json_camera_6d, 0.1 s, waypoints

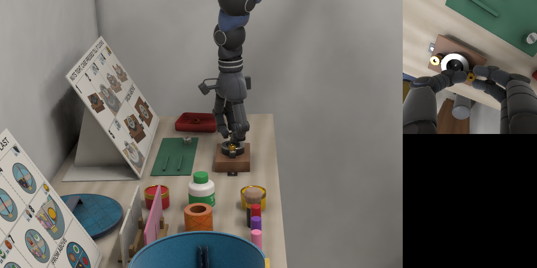R 81 8 1669, 5 93 36, -33 -32 89, 9, tips 0 -17 160, 15 15 161, -15 15 160. Base. Camera 1459, -5 -93 -36
{"arm": {"position": [0.081, 0.008, 1.669], "rotation": [-0.942, 0.163, -0.292, -0.331, -0.321, 0.887], "gripper": 0.009, "thumb": [0.000, -0.017, 0.160], "index": [0.015, 0.015, 0.161], "middle": [-0.015, 0.015, 0.160]}, "base": [0.000, 0.000, 0.000]}

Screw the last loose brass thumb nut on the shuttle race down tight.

{"arm": {"position": [0.080, 0.009, 1.670], "rotation": [-0.838, 0.235, -0.492, -0.543, -0.274, 0.794], "gripper": 0.005, "thumb": [0.000, -0.018, 0.158], "index": [0.015, 0.009, 0.160], "middle": [-0.015, 0.010, 0.160]}, "base": [0.000, 0.000, 0.000]}
